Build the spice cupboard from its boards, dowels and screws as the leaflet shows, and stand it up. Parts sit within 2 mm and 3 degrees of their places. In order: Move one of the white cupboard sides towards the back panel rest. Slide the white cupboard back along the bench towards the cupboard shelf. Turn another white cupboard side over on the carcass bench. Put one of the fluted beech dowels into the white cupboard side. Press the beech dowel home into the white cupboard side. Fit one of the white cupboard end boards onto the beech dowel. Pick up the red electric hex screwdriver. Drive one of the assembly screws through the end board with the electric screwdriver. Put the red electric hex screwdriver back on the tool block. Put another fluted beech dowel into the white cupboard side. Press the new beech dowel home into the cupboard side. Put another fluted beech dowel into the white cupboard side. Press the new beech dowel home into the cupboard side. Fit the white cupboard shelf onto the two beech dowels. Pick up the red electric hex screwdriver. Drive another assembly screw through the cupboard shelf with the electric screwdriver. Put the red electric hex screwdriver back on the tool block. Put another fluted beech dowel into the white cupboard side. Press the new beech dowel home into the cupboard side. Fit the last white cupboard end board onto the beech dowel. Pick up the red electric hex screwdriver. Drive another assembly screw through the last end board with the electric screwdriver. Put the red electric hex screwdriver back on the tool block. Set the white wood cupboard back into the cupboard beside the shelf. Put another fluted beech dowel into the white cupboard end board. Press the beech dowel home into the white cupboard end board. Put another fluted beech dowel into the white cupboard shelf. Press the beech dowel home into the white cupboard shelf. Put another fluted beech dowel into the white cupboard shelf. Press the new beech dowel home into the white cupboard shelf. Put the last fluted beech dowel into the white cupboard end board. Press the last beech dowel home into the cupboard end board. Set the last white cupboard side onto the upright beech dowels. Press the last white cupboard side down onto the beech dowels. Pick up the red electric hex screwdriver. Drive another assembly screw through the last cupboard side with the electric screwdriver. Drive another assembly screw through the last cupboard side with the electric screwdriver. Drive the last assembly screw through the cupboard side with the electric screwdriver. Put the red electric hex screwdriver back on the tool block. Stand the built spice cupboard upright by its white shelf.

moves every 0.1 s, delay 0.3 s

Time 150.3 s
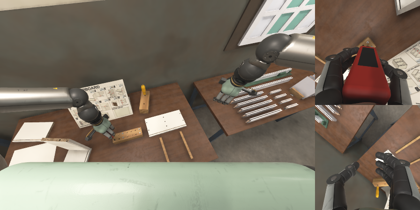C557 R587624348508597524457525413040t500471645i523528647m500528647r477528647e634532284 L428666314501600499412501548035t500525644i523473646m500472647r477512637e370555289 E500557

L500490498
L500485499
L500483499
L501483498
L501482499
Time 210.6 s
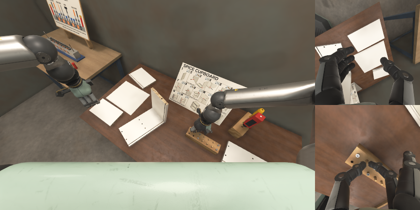C558 R564676316500600499598501518003t500488645i523588640m500509647r477588640e622559302 L413624347492597523456476587064t500541645i523460647m500460647r477461647e369530282 E500557

R501491499i500494503r500496502
R500497499r500496502
hold
Ri500497501r500496502
R500498499
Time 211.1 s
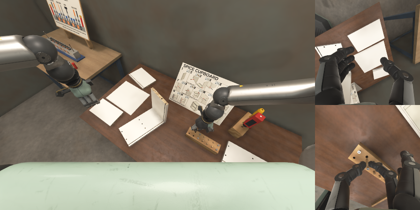C557 R564670317500600499598501518003t500488645i523582644m500509647r477584643e623555301 L413624347492597523456476587064t500541645i523460647m500460647r477461647e369530282 E500557

R500489499
R500477499
R500462499e505477496 Le501501502
R500450498e506471493
R500442499e506468491
R498439499
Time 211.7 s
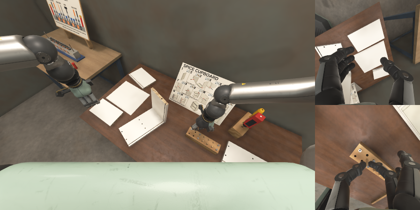C558 R564665316500600499598501518003t500488645i523578645m500509647r477580645e624553300 L413624347492597523456476587064t500541645i523460647m500460647r477461647e369530282 E500557

R490439500500498499500
R478445501500496499500e483459509
R461460503500493499500e464459525
R446476505500491499500e448471537
R438489506500490498500e440482542
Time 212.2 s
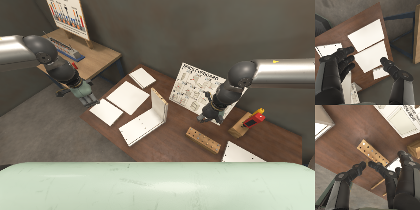C557 R562635317500600500598500519003t500488645i523578645m500509647r477580645e626536296 L413624347492597523456475587064t500541645i523460647m500460647r477461647e368531283 E500557

R437497506500490498500e436491539
R437500505501490499500e435496533
R438500504501490499500e434494525
R439499504501490499500e431486515
R439499504501490499500e432488509
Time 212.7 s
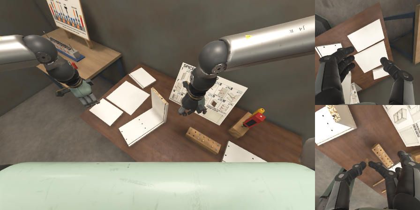C558 R534622320503600501594497534003t500488645i523578645m500509647r477580645e600521313 L413624347492597523456476587064t500541645i523460647m500460647r477461647e369531282 E500557

R439501505501490499500e436499506
R440506505501490499500e438507503
R449521504501491499500e443516502
R460537503501493500500
R476551502e468541506
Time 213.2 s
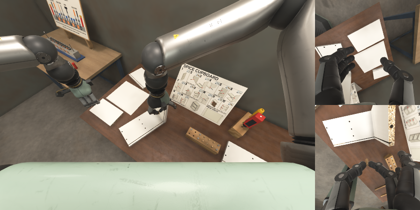C557 R500623323506600503585493552003t500488645i523578645m500509647r477580645e562517322 L413624347492597523456475587064t500541645i523460647m500460647r477461647e369531282 E500557

R492559501501499501500e482546507
R501562500
R503562499
R502556499e493547501
R502548499e499550500
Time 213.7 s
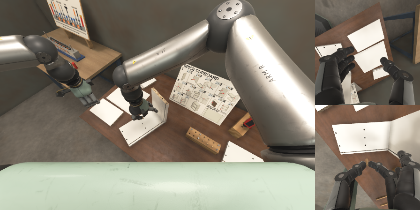C558 R482645325507600504579492560003t500488645i523578645m500509647r477580645e540533324 L413624347492597523456476587064t500541645i523460647m500460647r477461647e370531282 E500557

R502535499e503544499
R503522499e506532499
R503510499e502519499
hold
hold
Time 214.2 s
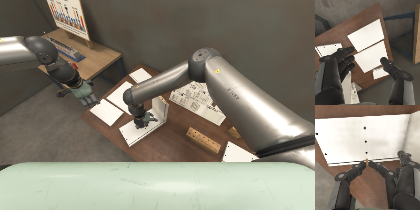C558 R481673325507600504579492560003t500488645i523578645m500509647r477580645e537559324 L413624347492597523456475587064t500541645i523460647m500460647r477461647e369531282 E500557

hold
R500503501499500501500
R500507503499500502500
R500509503498500502500
R500509502498500502500
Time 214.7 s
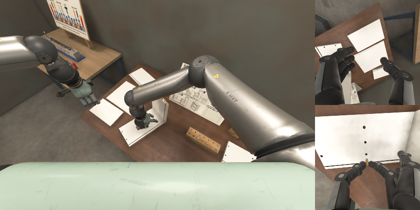C558 R481676325506600505579492560003t500488645i523578645m500509647r477580645e538563324 L413624347492597523456476587064t500541645i523460647m500460647r477461647e369531282 E500557

R500508501
R501505500
R501504498
R502503498
R502503498
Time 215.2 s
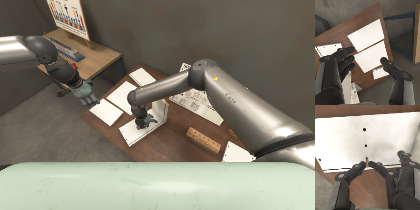C558 R481681327504600502580496561003t500488645i523578645m500509647r477580645e539566323 L413624347492597523456476587064t500541645i523460647m500460647r477461647e369531282 E500557

R502503498
R501503498
R501503499e502508499
hold
hold
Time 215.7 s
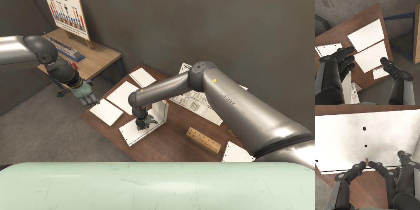C558 R481683326504600502580496561003t500488645i523578645m500509647r477580645e539567323 L413624347492597523456476587064t500541645i523460647m500460647r477461647e369531282 E500557

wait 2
Rt500503499m500495498
Rt500499500m500499500
Rm500501500
Rt500499500
R501500499t500499500m500501500
Rt500499500m500501500
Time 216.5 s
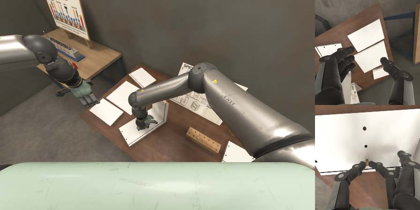C558 R481683326503600502580496560005t500487645i523578645m500510647r477580645e540568323 L413624347492597523456476587064t500541645i523460647m500460647r477461647e369531282 E500557

Rt500495500i500502499m500505500r500502499
Ri500512493m500505500r500512493
Ri500517491r500516490
Rt500499500i500516490r500516489
R501496499500500501500i500513490r500513491
R501491500499500502500i500506495r500509493
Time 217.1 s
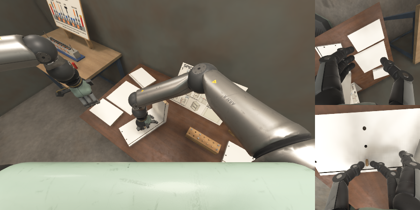C558 R481683326504600502580496561014t500483645i523584642m500514647r477585642e539569323 L413624347492597523456476587064t500541645i523460647m500460647r477461647e369531282 E500557

R501487501498500502500i500509492
R500487500498500502500i500508493
R501491499499500502500
R501495499r500501499
hold
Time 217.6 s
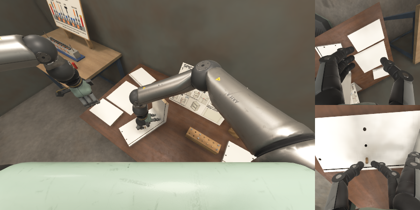C558 R481680326501600500580499561016t500482645i523598633m500516647r477602630e542567324 L413624347492597523456476587064t500541645i523460647m500460647r477461647e369531282 E500557

hold
hold
R502500500t500504500i500501499m500496500
R504500501t500505500m500494500
R505500502t500505500
R504500502t500505500i500502498m500494500
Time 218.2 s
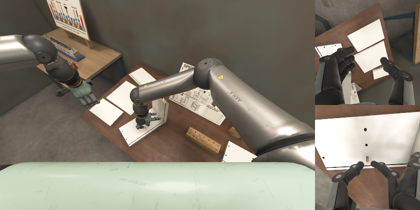C558 R481678326500600500580500561016t500482645i523601630m500516647r477603629e543565324 L413624347492597523456476587064t500541645i523460647m500460647r477461647e369531282 E500557

R503503501t500505500m500494500
R503506500t500505500m500494500
R502509499t500505500
R501509499t500504498i500502498m500493496r500499501
R502512500t500504498i500501499m500491495r500497502
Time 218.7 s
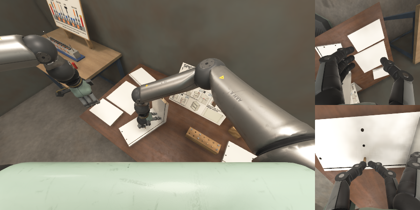C558 R482679328500600499580500561000t500489645i523600631m500507647r477603629e544566325 L413624347492597523456476587064t500541645i523460647m500460647r477461647e369531282 E500557

R503513500i500500499r500496503
R504511501t500503499r500496503
Ri500501499
Rt500501500m500492497
Rr500499501
